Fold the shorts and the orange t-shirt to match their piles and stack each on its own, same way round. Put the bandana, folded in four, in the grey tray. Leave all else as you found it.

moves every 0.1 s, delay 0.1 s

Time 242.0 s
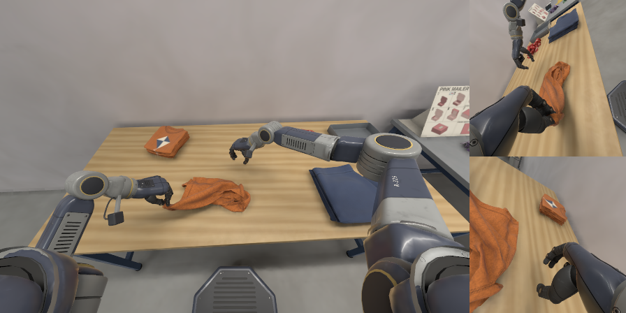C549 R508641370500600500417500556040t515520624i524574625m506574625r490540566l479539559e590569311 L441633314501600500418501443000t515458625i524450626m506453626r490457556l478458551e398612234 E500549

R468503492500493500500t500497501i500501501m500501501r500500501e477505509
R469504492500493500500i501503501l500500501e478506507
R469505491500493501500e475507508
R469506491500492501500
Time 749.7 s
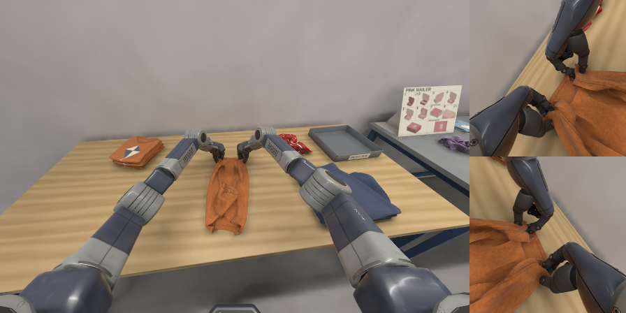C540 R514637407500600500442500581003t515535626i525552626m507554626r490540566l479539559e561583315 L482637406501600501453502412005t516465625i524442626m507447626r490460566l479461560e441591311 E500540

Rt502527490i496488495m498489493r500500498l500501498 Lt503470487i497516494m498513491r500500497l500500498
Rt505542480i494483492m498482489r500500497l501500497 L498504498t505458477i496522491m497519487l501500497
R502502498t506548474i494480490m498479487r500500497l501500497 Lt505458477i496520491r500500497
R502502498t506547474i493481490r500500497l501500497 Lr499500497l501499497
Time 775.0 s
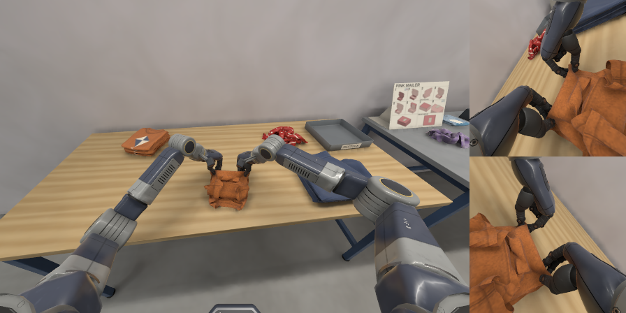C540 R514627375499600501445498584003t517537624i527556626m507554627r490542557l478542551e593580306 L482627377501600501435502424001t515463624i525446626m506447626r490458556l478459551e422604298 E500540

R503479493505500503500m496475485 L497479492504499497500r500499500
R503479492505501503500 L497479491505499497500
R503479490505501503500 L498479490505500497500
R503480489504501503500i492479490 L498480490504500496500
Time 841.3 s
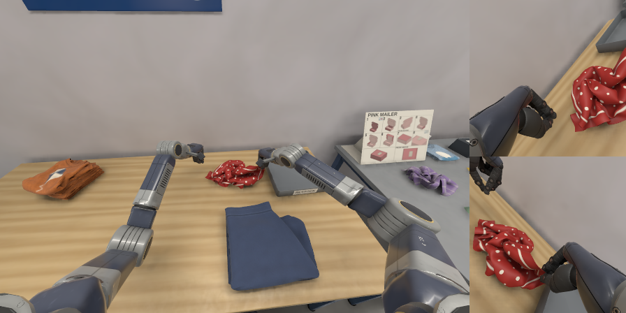C540 R536631389493598519467480592000t516539625i523547625m506548626r490543556l478542551e601590296 L461631398506598519470520407000t512458622i524453624m504449626r490459560l479460554e433615293 E500540

hold
hold
hold
hold
Li500498500m500502499
hold
hold
hold
hold
hold
hold
hold
hold
Li500499500
hold
hold
hold
hold
hold
Lm501502499
hold
hold
hold
hold
Lm500501499
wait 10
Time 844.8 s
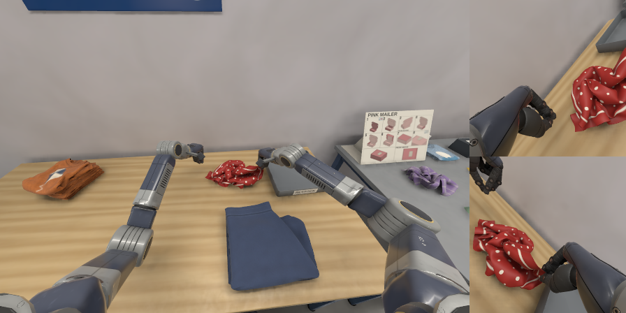C540 R536631389493598519467480592000t516539625i523547625m506548626r490543556l478542551e601590296 L461631398506598519470520407000t512458622i523454624m505449626r490459560l479460554e433615293 E500540

hold
R500494498502500501500 Lt500501500i501496502m499500500l500500501
R501488498 L501500500499500500500t499511501i503488503m500490501r500500502l500500502
R502482497503500501500 Lt499524501i503473503m500481501r500501505l501501504
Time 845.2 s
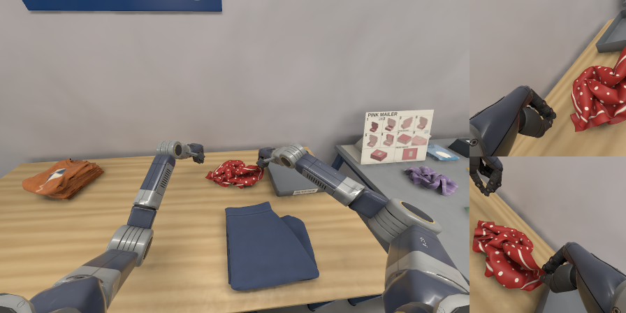C540 R536629389492598520467478592000t516539625i523547625m506548626r490543556l478542551e601590296 L461631398506598519470520407000t512458622i524451625m504448626r490459560l478460555e433615293 E500540

R502477497504500501500 L501500500499500500500t500527501i501475501m501473500l501501504
R502476497505500501500 L501500499498500501500t501519500m501480499r500501503
R501475497505499502500e506492498 L501500499t502509500i498490498r500500502
R501475496504499502500 L500501500498500501500r500500501
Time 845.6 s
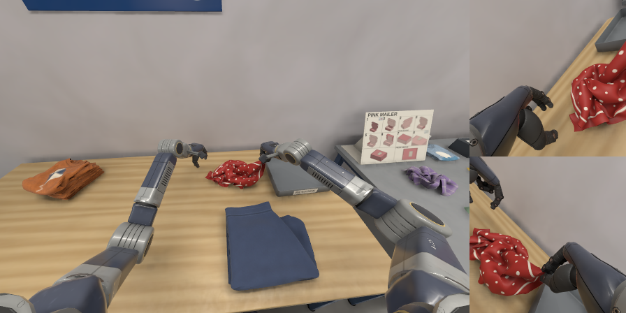C540 R537620388491596526467472590000t516539625i523547625m506548626r490543556l478542551e604588294 L461631398505599516470517406048t512486624i525425627m506421626r490460565l479461559e434613295 E500540

R502476496504500502500 L500501500t502500500i499496499
R501476497504500502500 L501500500498500500500
R501475497504500501500 L501500500498500500500
R501475497504500501500 L501500500
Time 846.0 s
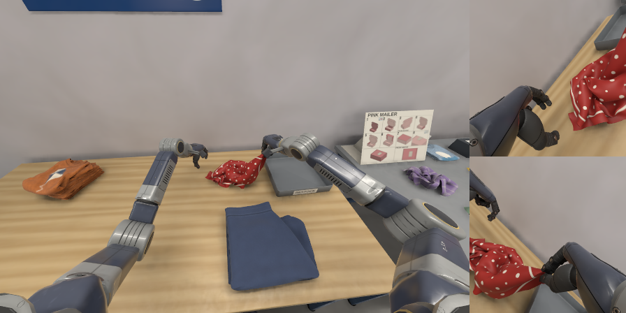C540 R537609388488594532468466588000t516539625i523547624m506548626r490543556l478542551e607586293 L462632398504599513470514406052t514487624i524420625m506419626r490460566l479461559e434612296 E500540

R501475497505500502500e504493499 L501500499499500501500t501500501
R502476497505500502500e504492499 L500500500498500501500
R502476497504500501500 L500500500
R501475497504500502500 L501501500498500501500
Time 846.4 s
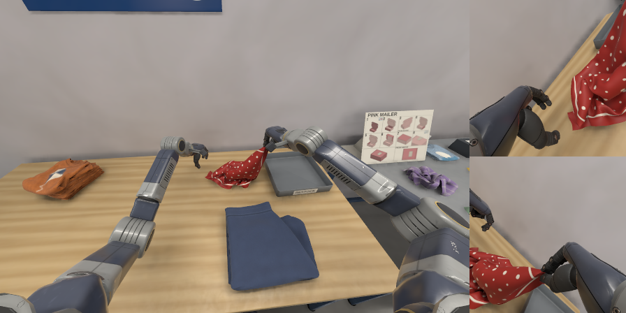C540 R538599387486591538469459586000t516539625i523547624m506548626r490543556l478542551e609583292 L462633399504599511470512405053t515487624i524420625m506419626r490460566l479461559e434611297 E500540

R501476496504500502500
R501481497504500501500 L500500499499500500500
R501486498503500501500 L500500499499500500500
R500492498
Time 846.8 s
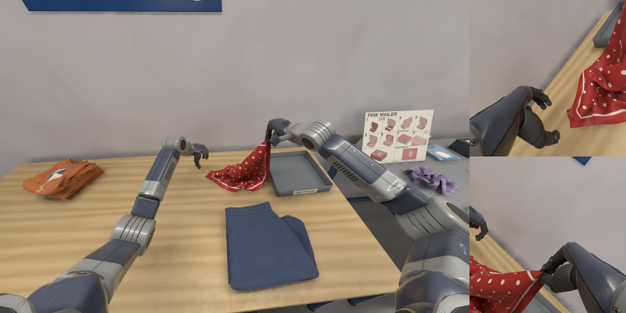C540 R538590386484589543470454583000t516539625i523547624m506548626r490543556l478542551e610581291 L462633399503600509470509405052t515487625i524420625m506419626r490460566l479461559e435610298 E500540

hold
hold
hold
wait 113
R498493499502500500500 L497497496500501500500
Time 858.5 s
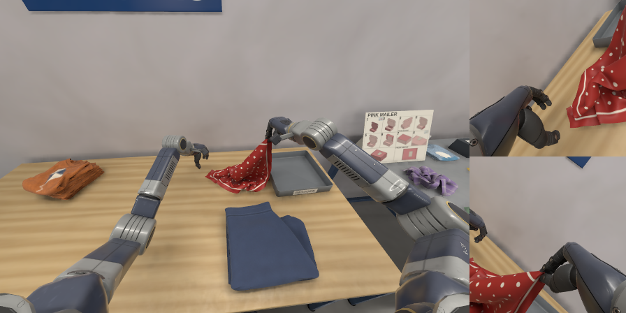C540 R539589386484588544470453583000t516539625i523547624m506548626r490543556l478542551e610581291 L462633399503600509470509405052t515487625i524420625m506419626r490460566l479461559e435609299 E500540

R497487498503500501500 L493494493
R495480498505500501500e501492502 L490490489501501499500
R494476498506500502500e500492503 L488488487502502499500
R494474497506500502500 L487488486
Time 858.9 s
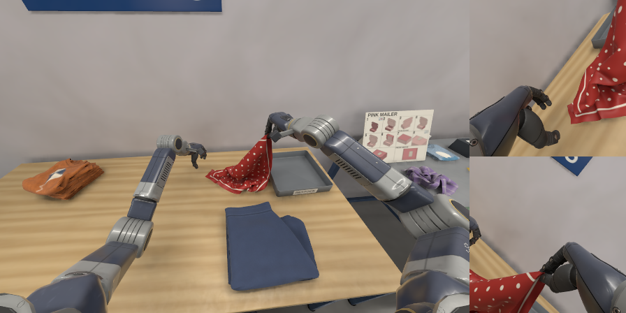C540 R537582386483586549471448580000t516539625i523547624m506548626r490543556l478542551e610579292 L459630396504599510468510406052t515487625i524420625m506419626r490460566l479461559e433610297 E500540

R493474498506500502500 L488488487501502500500
R493474498507500502500t505542476i493481490 L489488487501502500500
R492474498507500502500 L490488487501502499500
R492474498506500502500 L490488488501502499500
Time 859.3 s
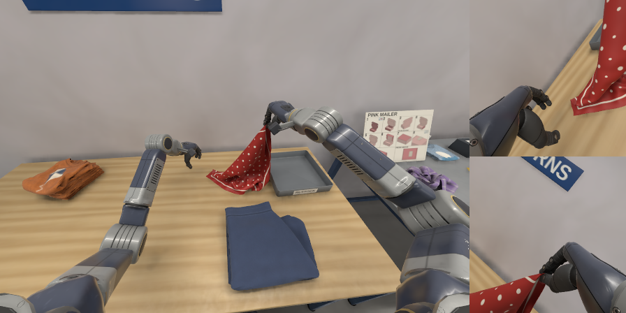C540 R534571386480580557473440575000t516538625i523546624m506548626r490543556l478542551e610577293 L454625391504599512465512407052t515487625i524420625m506419626r490460566l479461559e430613294 E500540

R491474498506500502500m497480486e497493505 L491488488501502499500
R491475498507500503500 L492488488501502500500
R491475498507500503500 L494488488501503500500
R491475498506500502500 L494488489501503499500
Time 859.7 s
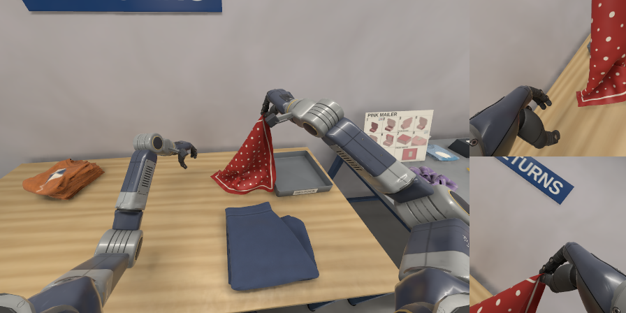C540 R530560386477573564475432569000t516538625i523546624m506547626r490543556l478542551e608575295 L451620386505599513463514408052t515487625i524420625m506419626r490460566l479461559e427614292 E500540

R491475498506500502500 L494488490502503499500
R490475498506500502500 L494488490502502499500
R489476498506500502500e494492507 L494489489501502499500
R489475498506500502500e494492507 L495488489501503499500
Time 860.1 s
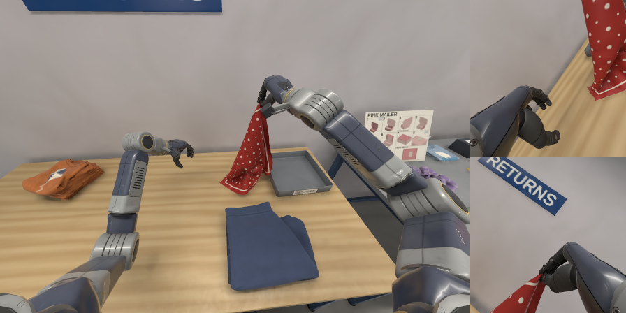C540 R526549386475567570477426563000t516538625i523546624m506547626r490543556l478542551e605573299 L448615382507598516459517410052t515487625i524420625m506419626r490460566l479461559e426615290 E500540

R489476498506500502500 L495488490502503499500
R488476498507500502500 L496488491502503500500
R488477498506500502500 L497489491501503500500
R490481498505500502500 L498491492501502499500
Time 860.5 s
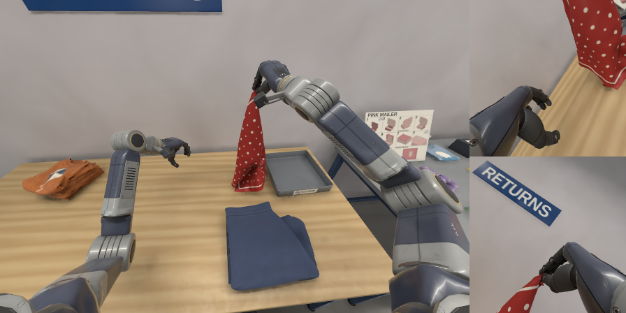C540 R521538386473560576479420556000t516538625i523546624m506547626r490543556l478542551e601570302 L446610378508598518455520413052t515487625i524420625m506419626r490460566l479461559e424615289 E500540

R493486498504500502500 L499493494
hold
R500497498
L501499499500501500500
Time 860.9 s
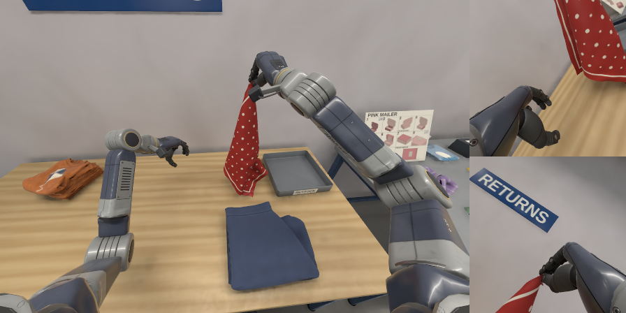C540 R518533386472556578481417552000t516538625i523546624m506547626r490543556l478542551e599569304 L446608376510598518455521413052t515487625i524420625m506419626r490460566l479461559e423615289 E500540

hold
hold
hold
hold
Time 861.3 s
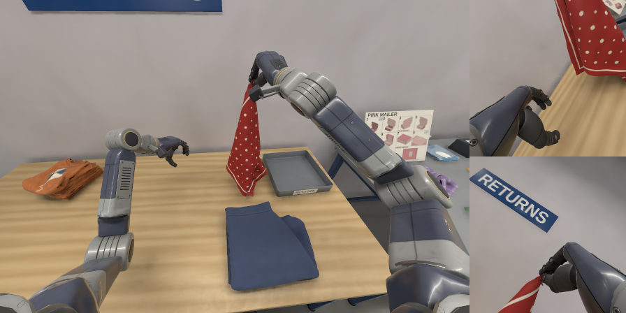C540 R518533386472556578481417552000t516538625i523546624m506547626r490543556l478542551e598569304 L446608376510598518454521414052t515487625i524420625m506419626r490460566l479461559e423614289 E500540

R500500499
hold
hold
hold
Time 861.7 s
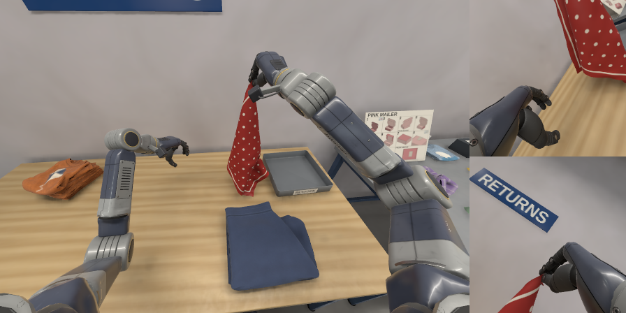C540 R518533386472556578481417552000t516538625i523546624m506547626r490543556l478542551e598569304 L446608376510598518454521414052t515487625i524420625m506419626r490460566l479461559e423614289 E500540

hold
hold
hold
hold
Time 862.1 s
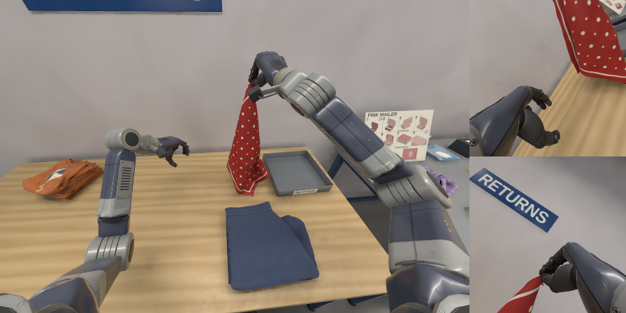C540 R518533386472556578481417552000t516538625i523546624m506547626r490543556l478542551e598569304 L446608376510598518454521414052t515487625i524420625m506419626r490460566l479461559e423614289 E500540

hold
hold
hold
hold
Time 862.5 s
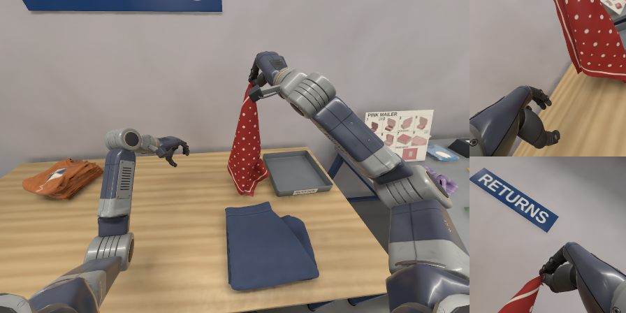C540 R518533386472556578481417552000t516538625i523546624m506547626r490543556l478542551e598569304 L446608376510598518454521414052t515487625i524420625m506419626r490460566l479461559e423614289 E500540

hold
hold
hold
hold
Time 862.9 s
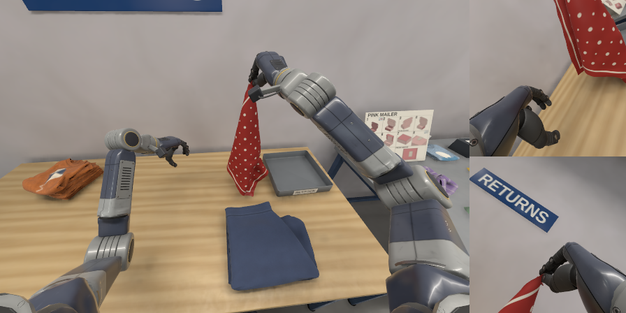C540 R518533386472556578481417552000t516538625i523546624m506547626r490543556l478542551e598569304 L446608376510598518454521414052t515487625i524420625m506419626r490460566l479461559e423614289 E500540

hold
hold
hold
hold
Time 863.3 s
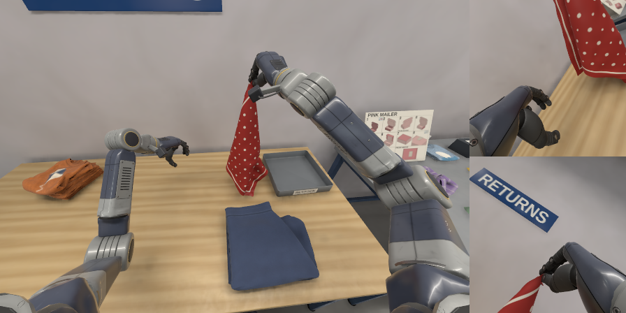C540 R518533386472556578481417552000t516538625i523546624m506547626r490543556l478542551e598569304 L446608376510598518454521414052t515487625i524420625m506419626r490460566l479461559e423614289 E500540

hold
hold
hold
hold
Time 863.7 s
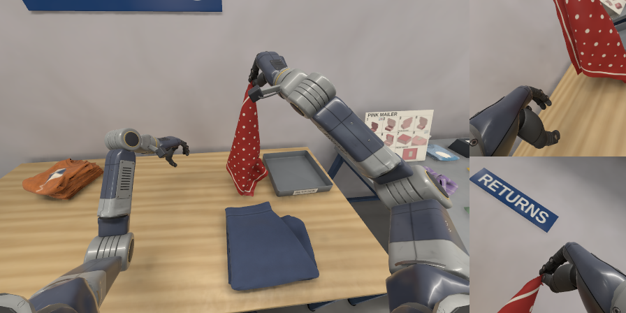C540 R518533386472556578481417552000t516538625i523546624m506547626r490543556l478542551e598569304 L446608376510598518454521414052t515487625i524420625m506419626r490460566l479461559e423614289 E500540

hold
hold
hold
hold
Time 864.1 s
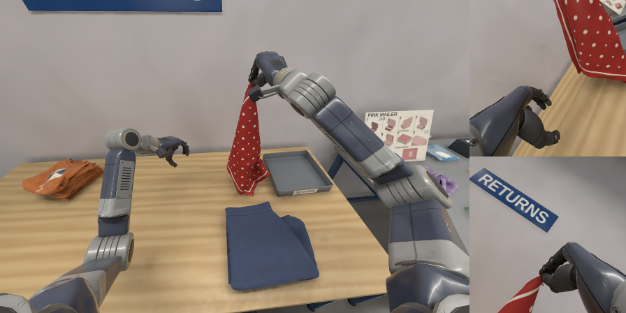C540 R518533386472556578481417552000t516538625i523546624m506547626r490543556l478542551e598569304 L446608376510598518454521414052t515487625i524420625m506419626r490460566l479461559e423614289 E500540

hold
hold
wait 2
B500504500
B499512500
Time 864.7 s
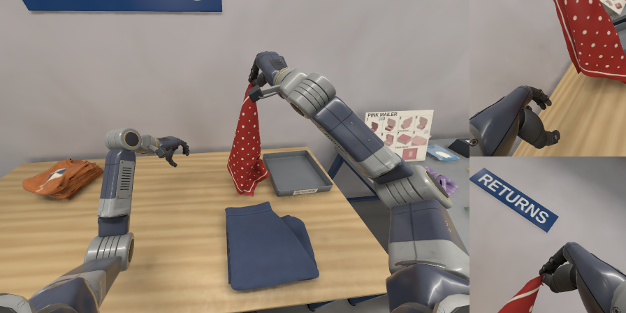C540 R518533386472556578481417552000t516538625i523546624m506547626r490543556l478542551e598569304 L446608376510598518454521414052t515487625i524420625m506419626r490460566l479461559e423614289 E500540

B497523500
B496534500
L494500498 B495543499
B494551499
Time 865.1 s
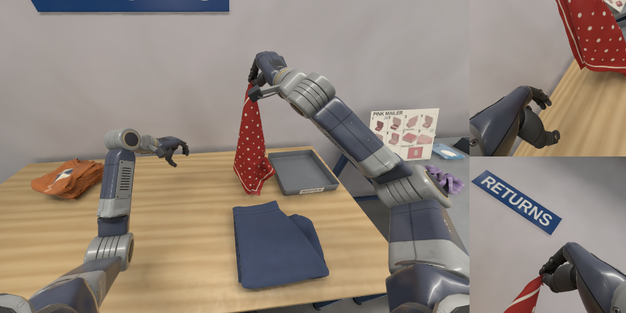C540 R518533386472556578481417552000t516538625i523546624m506547626r490543556l478542551e599569305 L445608376509598518454521414052t515487625i524420625m506419626r490460566l479461559e424614289 E500540

B493557499
B493561499
B493563499
B493563499
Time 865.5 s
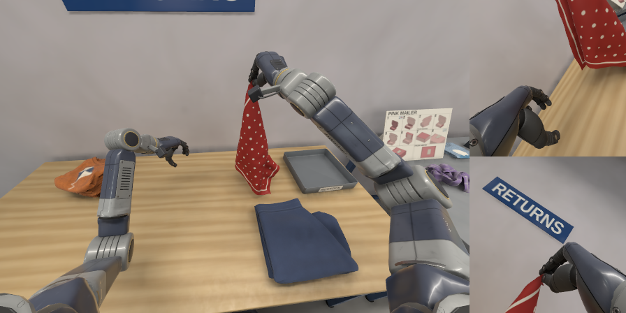C540 R518533386472556578481417552000t516538625i523546624m506547626r490543556l478542551e602569305 L446608377510598518454521414052t515487625i524420625m506419626r490460566l479461559e426614289 E500540

B493561499
B493558500
B494553500
B495545499
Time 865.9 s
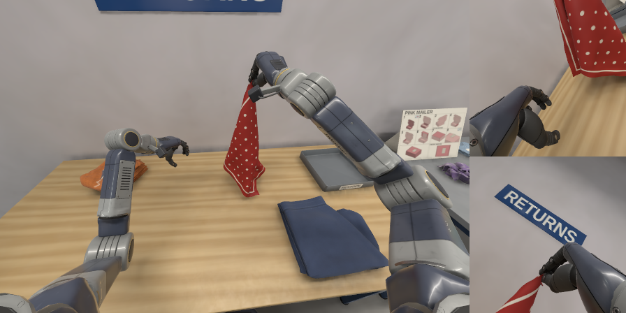C540 R518533386472556578481417552000t516538625i523546624m506547626r490543556l478542551e602569305 L446608377510598518454521414052t515487625i524420625m506419626r490460566l479461559e427614289 E500540

B496536499
B497526500
B498516500
hold
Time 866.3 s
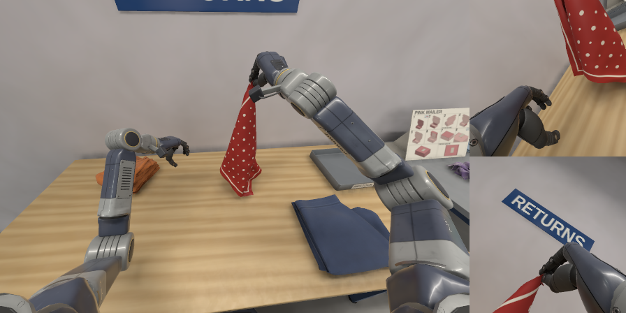C540 R519533386472556578481417552000t516538625i523546624m506547626r490543556l478542551e601569304 L447608377510598518454521414052t515487625i524420625m506419626r490460566l479461559e425614289 E500540

hold
hold
hold
hold
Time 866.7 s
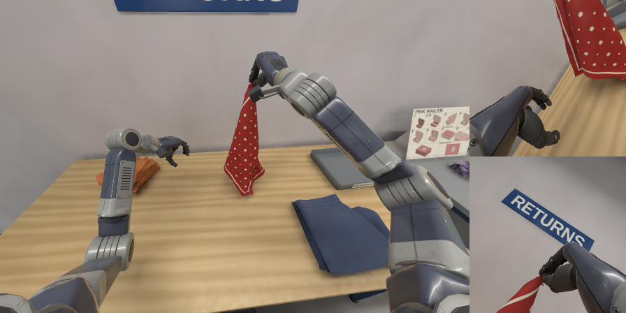C540 R518533386472556578481417552000t516538625i523546624m506547626r490543556l478542551e598569304 L446608377510598518454521414052t515487625i524420625m506419626r490460566l479461559e422614289 E500540

hold
hold
hold
hold
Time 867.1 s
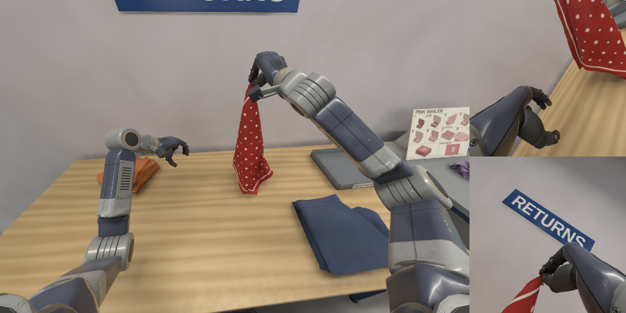C540 R518533386472556578481417552000t516538625i523546624m506547626r490543556l478542551e599569304 L446608377510598518454521414052t515487625i524420625m506419626r490460566l479461559e423614289 E500540

hold
hold
R499497496500498500500 L497499497499499498500
R499495494500495500500 L494498495498498496500
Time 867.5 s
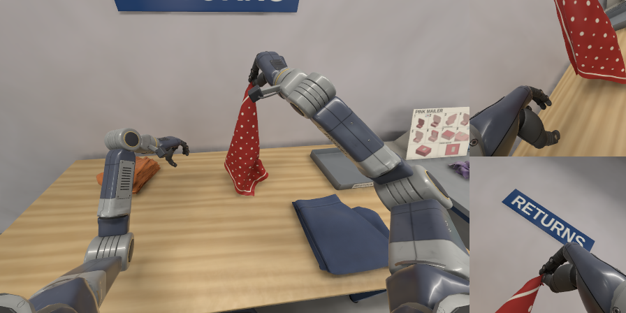C540 R518533386472556578481417552000t516538625i523546624m506547626r490543556l478542551e598569304 L446608376510598518454521414052t515487625i524420625m506419626r490460566l479461559e423614289 E500540

R499492491500492500500 L492497493496497495500
R499491490499490500500 L490497492495496493500
R499490489499490500500 L489496492495495492500
R499490489500490499500 L489497491495495492500
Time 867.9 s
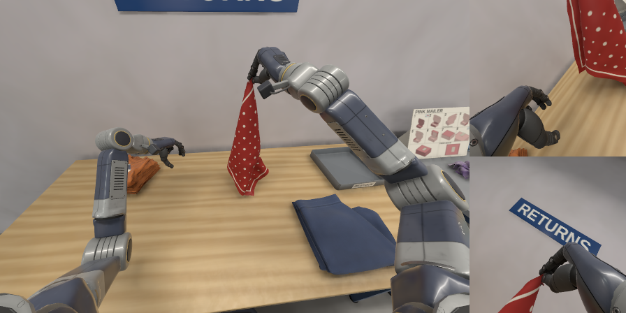C540 R517530383463557573474418551000t516538625i523546624m506547626r490543556l478542551e602567302 L442607374518597513461519410052t515487625i524420625m506419626r490460566l479461559e422614288 E500540

R498491489500489499500 L490497492495496492500
R498491490499489500500 L491498491495496492500
R499491490499489500500 L492497491495495493500
R499492489499489500500e505494495 L493498491494495493500e500500500
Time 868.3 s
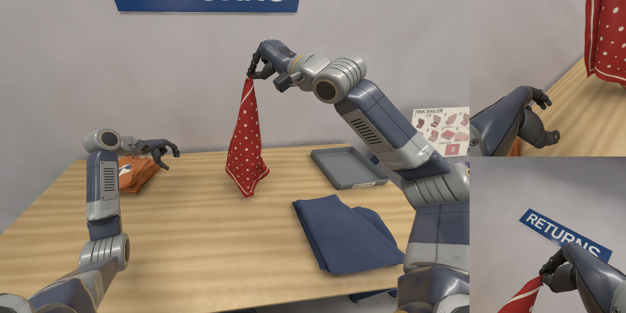C540 R516527378452558566466418546000t516538625i523546624m506547626r490543556l478542551e606562299 L438606370529595507469517406052t515487625i524420625m506419626r490460566l479461559e421614287 E500540

R499493489499489500500e502498498 L494498491495496492500e498500499
R498493490499490500500e499503501 L496499491495496492500e499500499
R498494490500490500500e496507504 L497499491495495492500e499502497
R497495489500490500500 L498499491496495492500
